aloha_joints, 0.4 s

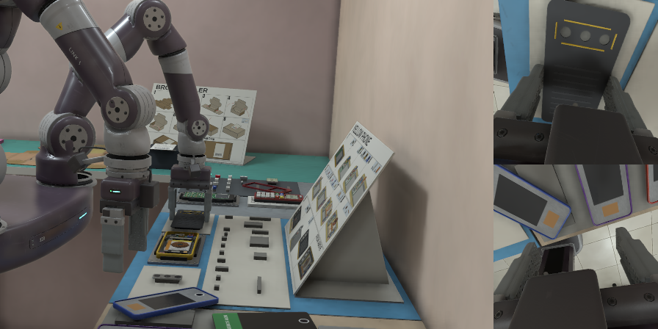R joints 7 7 8 125 0 40 -7, 354 -224 122, 0 0 -100, 0 -100 0, 94. L joints 39 22 13 126 0 19 60, 293 381 18, 0 0 -100, 99 16 0, 75. Torso joints 659. Base. Camera 694 -1142 455, -17 97 -19, 98 18 5
[0.689, 0.386, 0.222, 2.195, -0.006, 0.338, 1.048, 0.80, 0.122, 0.128, 0.131, 2.181, 0.000, 0.703, -0.122, 1.00, 0.659, 0.000, 0.000, 0.000]

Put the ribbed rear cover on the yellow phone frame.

[0.679, 0.353, 0.221, 2.201, -0.005, 0.366, 1.058, 0.78, 0.122, 0.142, 0.131, 2.190, 0.000, 0.679, -0.123, 1.00, 0.665, 0.000, 0.000, 0.000]
